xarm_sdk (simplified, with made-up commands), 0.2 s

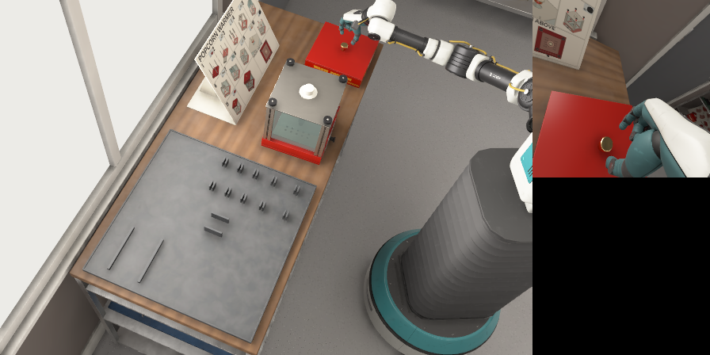R 441 -719 120, 0 0 -100, 55 -83 0, 29, tips 15 16 124, 15 77 125, 6 44 74, -10 40 66, -21 40 59. Base. Camera 940 754 1583, -10 -51 -86, -100 5 8
arm.set_servo_cartesian([440.8, -719.2, 120.2, -179.8, 0.0, 33.6])
arm.set_gripper_position(258)
arm.move_thumb(14.7, 16.5, 124.1)
arm.move_index(15.1, 77.4, 125.2)
arm.move_middle(6.5, 43.8, 74.1)
arm.move_ring(-9.9, 40.3, 65.9)
arm.move_little(-21.2, 39.6, 59.3)
base.move(0.0, 0.0, 0.0)

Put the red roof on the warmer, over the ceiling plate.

arm.set_servo_cartesian([440.8, -721.0, 115.4, -180.3, 0.2, 33.3])
arm.set_gripper_position(256)
arm.move_thumb(14.8, 16.7, 124.1)
arm.move_middle(6.4, 44.1, 73.3)
arm.move_ring(-9.9, 40.4, 65.5)
arm.move_little(-21.4, 39.6, 59.1)
base.move(0.0, 0.1, 0.0)
